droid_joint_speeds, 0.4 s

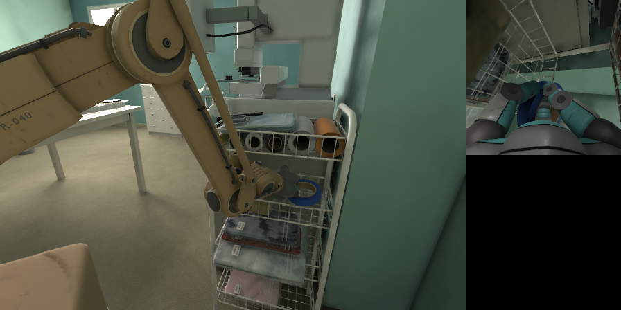R joints 75 67 154 15 26 32, 261 -743 757, 35 -84 -42, -59 -55 59, 9, tips 0 -17 118, 9 5 120, -15 9 123. Torso joints 13. Camera -250 -277 1121, 84 -41 -36, -44 -90 0

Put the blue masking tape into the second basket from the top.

[-0.12, 0.44, -0.50, -0.49, 0.09, 0.69, 1.00, 0.000, 0.000, 0.000, 0.002, -0.002, 0.000, 0.000, 0.000, 0.000, 0.000]
